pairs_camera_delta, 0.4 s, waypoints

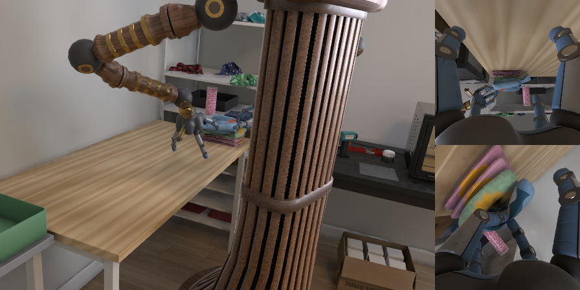R 120 -123 2064, -90 30 32, -37 -91 -18, 1, tips 0 -10 177, 116 0 177, 0 11 176, -115 0 177. L -99 -33 1740, 15 55 82, -90 42 -12, 195, tips 0 110 179, 110 0 179, 0 -110 179, -110 0 179. Base. Camera 1427, 9 -94 -32

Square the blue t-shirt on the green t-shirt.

R: position x=+7 y=+1 z=-2 rotation rx=+0.5 ry=-0.4 rz=-0.1 grip=-1 thumb thumb_x=+0 thumb_y=+19 thumb_z=-13 index index_x=+0 index_y=+0 index_z=+0 middle middle_x=+0 middle_y=-28 middle_z=-20 ring ring_x=+0 ring_y=+0 ring_z=+0 | L: position x=+0 y=+0 z=+0 thumb thumb_x=+0 thumb_y=+1 thumb_z=+0 index index_x=+0 index_y=+0 index_z=+0 middle middle_x=+0 middle_y=+0 middle_z=+0 ring ring_x=+0 ring_y=+0 ring_z=+0 | base forward=+0 left=+0 turn_left=+0.0
